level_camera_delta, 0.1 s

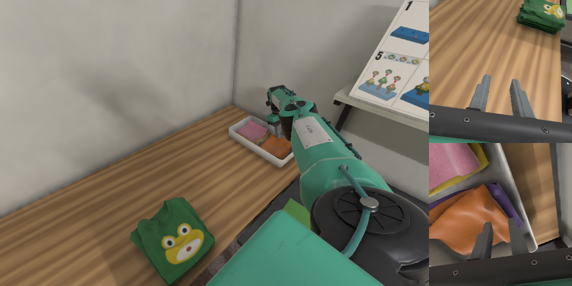R 331 622 800, 23 95 -19, 87 -12 48, 24. L -566 500 17, 49 57 66, 80 -1 -60, 30. Base. Head -43 40. Camera 1440, 0 65 76, 100 0 0

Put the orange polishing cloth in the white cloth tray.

R502494503501499499500 L500500500500500500500 B500500500 E500500
